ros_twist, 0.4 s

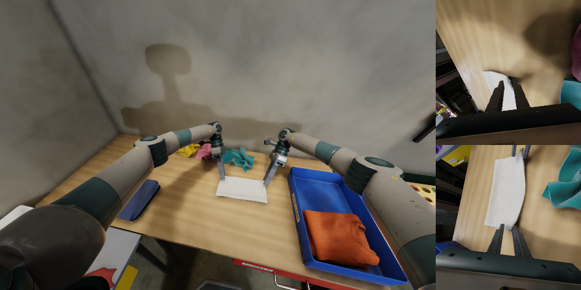R 627 -160 33, -51 28 -82, 85 0 -53, 24. L 628 67 33, -50 -27 -82, 85 -1 -52, 24. Base. Camera 142 13 678, 75 13 -65, 16 -99 0

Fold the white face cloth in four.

right_twist: {linear: {x: 0.019, y: -0.002, z: 0.079}, angular: {x: -0.07, y: -0.23, z: -0.12}}
right_gripper: {position: 0.028}
left_twist: {linear: {x: 0.018, y: 0.017, z: 0.083}, angular: {x: 0.02, y: -0.28, z: 0.00}}
left_gripper: {position: 0.024}
cmd_vel: {linear: {x: 0.000, y: 0.000}, angular: {z: 0.000}}
